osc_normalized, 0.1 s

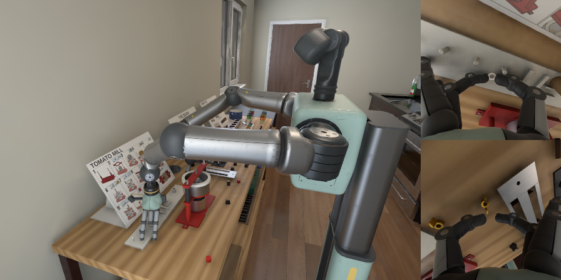R 601 -262 34, -13 -24 -96, -46 -84 28, 14, tips 0 -17 129, 23 101 131, 0 15 131, -23 101 131. L 625 144 8, 0 -1 -100, 30 -95 1, 9, tips 0 16 129, 23 -100 131, 0 -11 130, -23 -96 135. Base. Camera 157 804 676, 30 -88 -36, -95 -33 1

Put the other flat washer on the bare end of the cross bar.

[0.000, 0.000, 0.000, 0.000, 0.000, 0.000, 0.77, 0.000, 0.000, 0.000, 0.000, 0.000, 0.000, 0.000, 0.000, 0.000, 0.000, 0.000, 0.000, 0.000, 0.001, 0.024, 0.000, 0.000, 0.000, 1.00, 0.000, -0.010, -0.002, 0.000, 0.010, 0.010, 0.000, 0.000, 0.000, 0.000, 0.011, 0.009, 0.000, 0.000, 0.000]
